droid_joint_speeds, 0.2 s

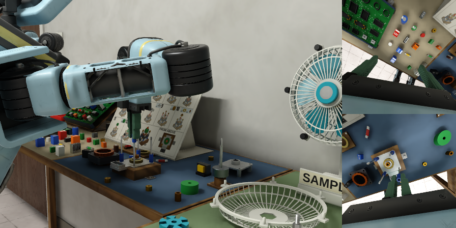R joints 134 47 -91 127 -79 91 -93, 403 -176 127, 1 0 -100, -12 -99 0, 11. L joints 146 71 -97 124 -75 99 -106, 402 333 171, 0 0 -100, 35 -94 0, 110. Torso joints 341. Base. Camera -241 -1059 371, 65 74 -17, 75 -66 1

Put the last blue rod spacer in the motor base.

[-0.29, 0.01, -0.15, 0.07, -0.38, -0.17, 0.04, 1.00, 0.00, 0.00, 0.00, 0.00, 0.00, 0.00, 0.00, 0.00, 0.000, 0.000, 0.000, 0.00]
